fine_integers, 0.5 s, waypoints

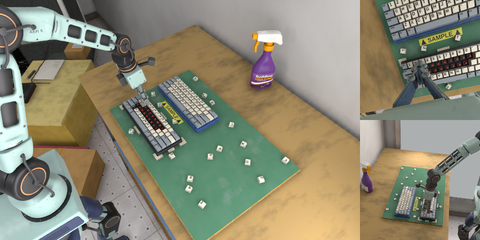R 468 192 1031, 14 1 -99, -1 -100 -1, 0. Base. Camera 243 -511 1754, 30 56 -77, 83 -55 -8
46847,19197,103102,-31229,163,-2209,0,0,0,0

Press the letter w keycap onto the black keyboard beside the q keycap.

47110,19039,103665,-31325,430,-1733,2000,-47,11,0
